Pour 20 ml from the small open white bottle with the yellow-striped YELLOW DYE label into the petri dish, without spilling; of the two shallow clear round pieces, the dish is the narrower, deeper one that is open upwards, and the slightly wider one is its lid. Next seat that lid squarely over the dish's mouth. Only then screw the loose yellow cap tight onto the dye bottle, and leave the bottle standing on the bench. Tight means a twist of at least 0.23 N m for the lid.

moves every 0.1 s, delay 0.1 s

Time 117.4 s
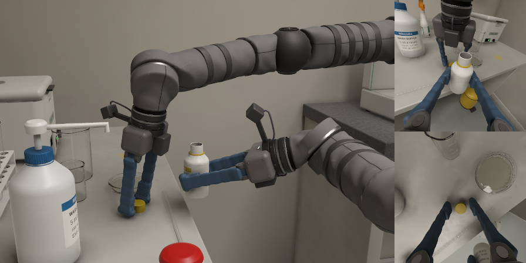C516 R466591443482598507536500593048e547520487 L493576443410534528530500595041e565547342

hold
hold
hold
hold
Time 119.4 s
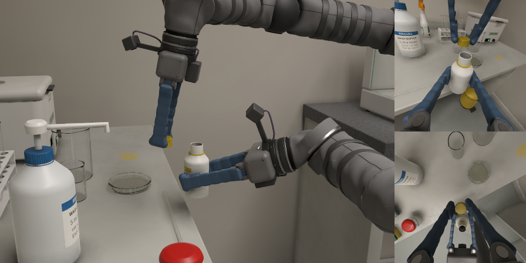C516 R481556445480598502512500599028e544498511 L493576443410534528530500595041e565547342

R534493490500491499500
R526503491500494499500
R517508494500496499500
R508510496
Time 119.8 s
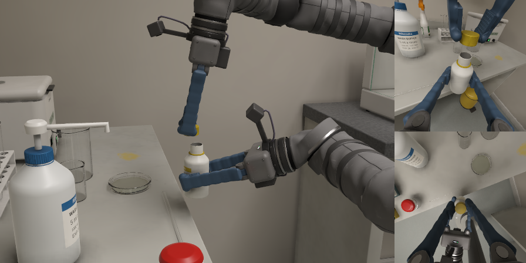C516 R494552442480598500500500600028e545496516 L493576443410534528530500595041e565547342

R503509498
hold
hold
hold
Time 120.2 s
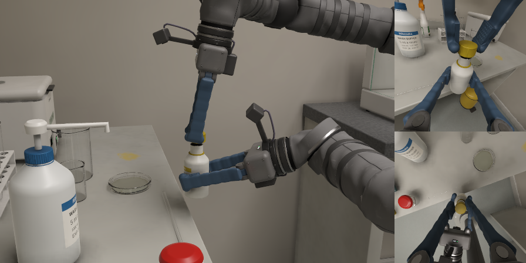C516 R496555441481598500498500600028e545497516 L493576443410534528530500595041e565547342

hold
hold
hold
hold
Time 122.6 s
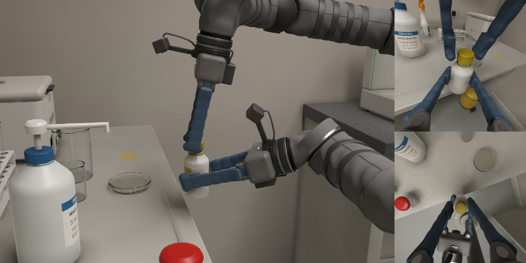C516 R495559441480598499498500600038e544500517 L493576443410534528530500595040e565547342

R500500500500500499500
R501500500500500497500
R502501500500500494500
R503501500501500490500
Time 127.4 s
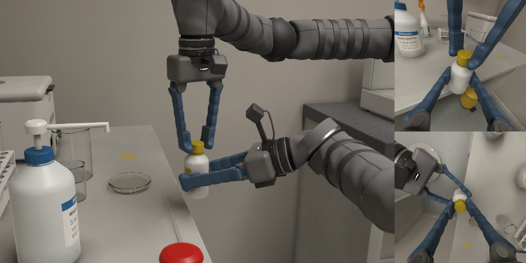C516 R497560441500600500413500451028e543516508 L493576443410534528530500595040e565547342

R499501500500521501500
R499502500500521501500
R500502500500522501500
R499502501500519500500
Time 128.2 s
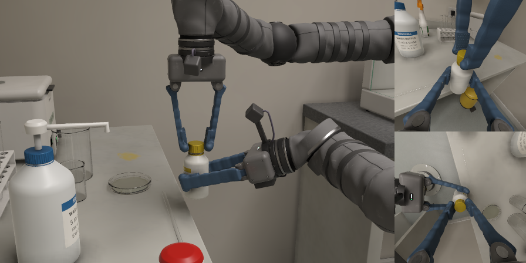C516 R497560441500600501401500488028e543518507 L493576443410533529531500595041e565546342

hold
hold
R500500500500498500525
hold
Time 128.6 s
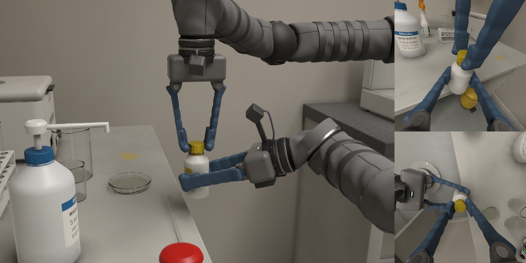C516 R497560441500600500402500483028e543517507 L493576443410533528530500596040e565547342

hold
L501500500500502500500
hold
hold
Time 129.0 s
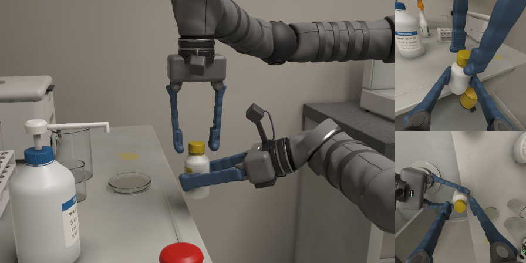C516 R497561441500600500402500482053e543517507 L493576443410533529531500595040e565547342

R500498500
R500495500
R501490500
R502484501e500482503
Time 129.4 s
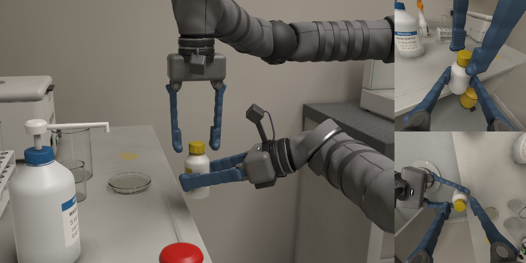C516 R497560441500600500402500481053e543517507 L493576443411534529531500595040e565546342

R505478502e500474507 L497500500500499500500
R508472505e501468511 L493500499
R513470507e502467515 L486501497
R517469509e503468518 L477502495
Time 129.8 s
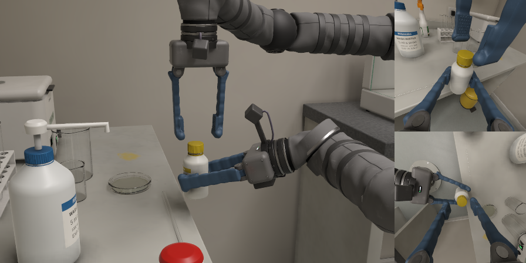C516 R498553442500600501402500481053e543509509 L492576443410534529531500595040e565546342

R520470511e504473519 L468503493
R519473510 L461504492
R516478509 L460506491500500499500
R512484506 L464509492
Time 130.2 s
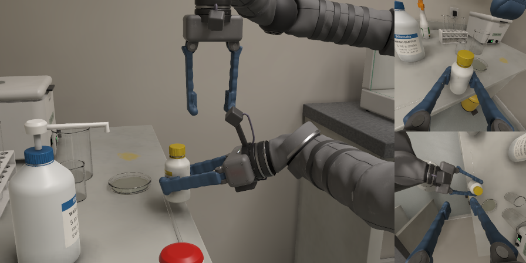C516 R505542445499600500402499481053e544499515 L482577441410533529530500595040e564544342

R508490504 L472511494
L483514496
L491514497
L497512499
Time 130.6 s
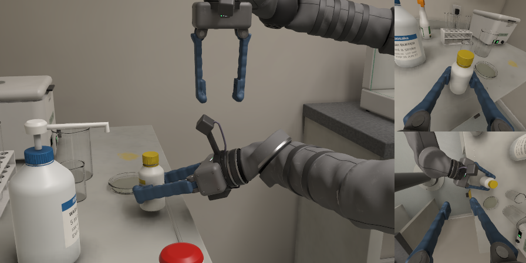C516 R508538447500600500402500481053e545497518 L471580438411534529530500595040e562543344

L499509500
hold
L500503500
hold
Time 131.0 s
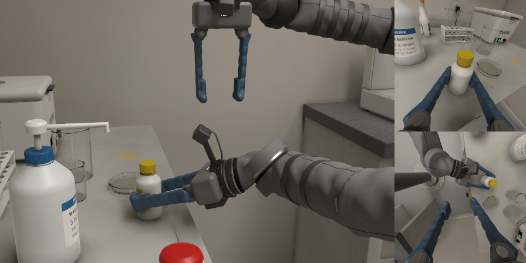C516 R508538447500600500402500481053e545497518 L470584438411534529530500595040e562545345

hold
L500501500500500500525
hold
hold
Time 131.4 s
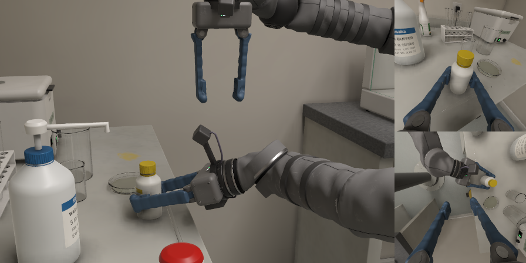C516 R508538447500600500402500481053e545497518 L470584438410534529530500595040e562545345

hold
hold
hold
L500499500
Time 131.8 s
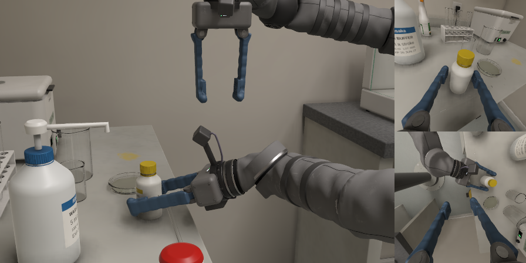C516 R508538447500600500402500481053e545497518 L470585438410534529530500595065e562545345

L502498499
L506497498
L512494496
L518492494
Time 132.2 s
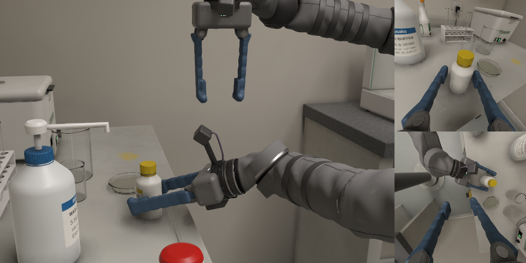C516 R508538447500600500402500481053e545497518 L471584438410534529530500595065e563545344

L524489492
L528488491
L529485491
L529484491
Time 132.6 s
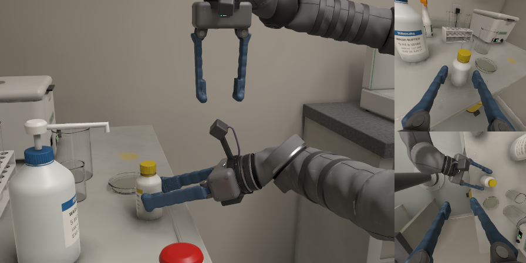C516 R508538447500600500402500481053e545497518 L479581435410534529530500595065e566544339

L528481491
L526479491
L522479492e507488486
L519480494
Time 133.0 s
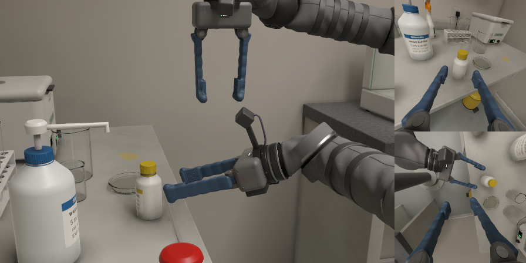C516 R508538447500600500402500481053e545497518 L489574432410534529530500595065e570542334

L514484496
L509488497
L505494498
hold
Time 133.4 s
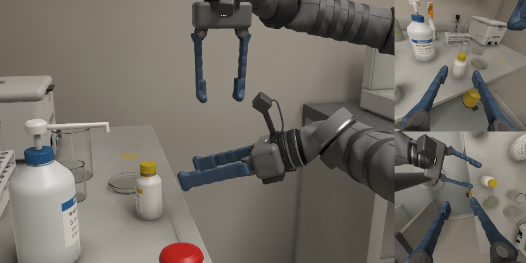C516 R508538447500600500402500481053e545497518 L494568430410534529530500595065e571539330

hold
hold
hold
hold
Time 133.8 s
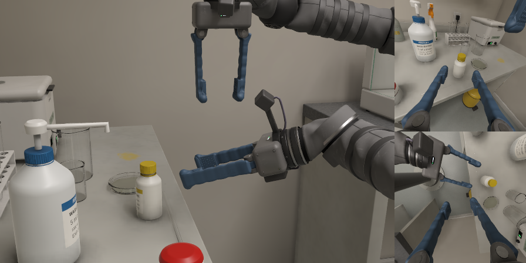C516 R508538447500600500402500481053e545497518 L495567430410534529530500595065e571539330

hold
hold
hold
hold
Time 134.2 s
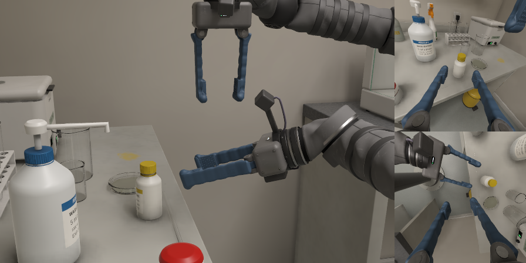C516 R508538447500600500402500481053e545497518 L495568430410534529530500595065e571539330

hold
hold
hold
hold
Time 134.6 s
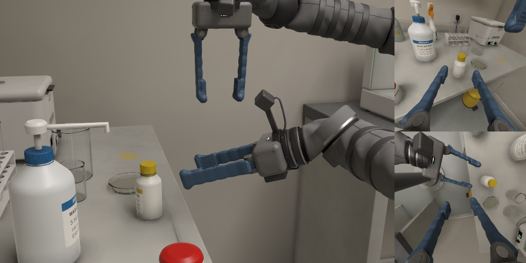C516 R508538447500600500402500481053e545497518 L495568430410534529530500595065e571539330

hold
hold
hold
hold
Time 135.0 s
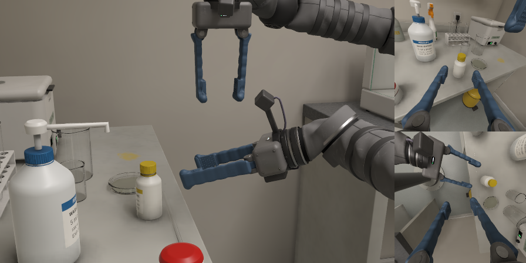C516 R508538447500600500402500481053e545497518 L495568430410534529530500595065e571539330

done
